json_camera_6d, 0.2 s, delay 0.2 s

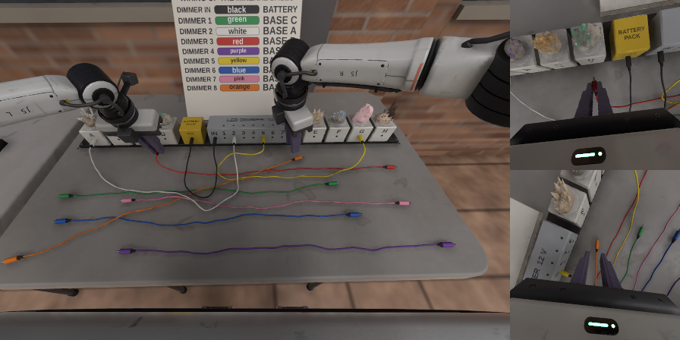R 113 -76 593, 18 48 86, 30 81 -51, 26. L -298 -64 607, -1 34 94, 100 -2 2, 11. Base. Head 0 53. Camera 506, 0 -61 -79
{"right": {"position": [0.113, -0.076, 0.593], "rotation": [0.938, -0.346, -0.002, 0.296, 0.806, -0.513], "gripper": 0.026}, "left": {"position": [-0.298, -0.064, 0.607], "rotation": [-0.022, -0.939, 0.344, 1.000, -0.017, 0.018], "gripper": 0.011}, "base": [0.000, 0.000, 0.000], "head": [0.001, 0.919]}

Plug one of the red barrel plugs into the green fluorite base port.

{"right": {"position": [0.113, -0.076, 0.593], "rotation": [0.938, -0.346, -0.002, 0.296, 0.806, -0.513], "gripper": 0.026}, "left": {"position": [-0.298, -0.068, 0.613], "rotation": [-0.027, -0.939, 0.344, 1.000, -0.022, 0.019], "gripper": 0.000}, "base": [0.000, 0.000, 0.000], "head": [0.004, 0.919]}
